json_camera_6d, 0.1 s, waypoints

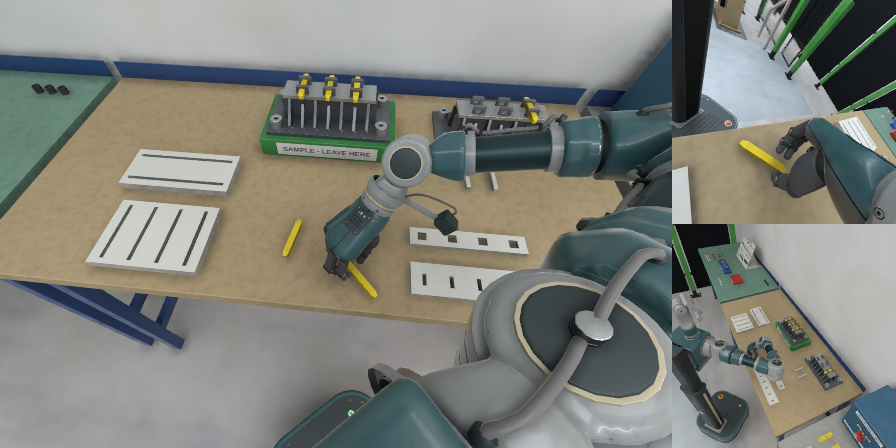R 30 75 574, -1 54 84, -80 50 -33, 24, tips 15 27 124, 24 66 125, 6 66 125, -10 40 66, -21 39 60. Base. Head -35 56. Camera 545, 0 -56 -83
{"arm": {"position": [0.030, 0.075, 0.574], "rotation": [0.594, 0.677, -0.435, -0.804, 0.495, -0.328], "gripper": 0.024, "thumb": [0.015, 0.027, 0.124], "index": [0.024, 0.066, 0.125], "middle": [0.006, 0.066, 0.125], "ring": [-0.010, 0.040, 0.066], "little": [-0.021, 0.039, 0.060]}, "base": [0.000, 0.000, 0.000], "head": [-0.610, 0.977]}

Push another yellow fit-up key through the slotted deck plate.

{"arm": {"position": [0.030, 0.080, 0.580], "rotation": [0.594, 0.676, -0.435, -0.804, 0.495, -0.328], "gripper": 0.024, "thumb": [0.015, 0.028, 0.124], "index": [0.024, 0.065, 0.125], "middle": [0.006, 0.066, 0.125], "ring": [-0.010, 0.041, 0.065], "little": [-0.021, 0.039, 0.060]}, "base": [0.000, 0.000, 0.000], "head": [-0.599, 0.982]}
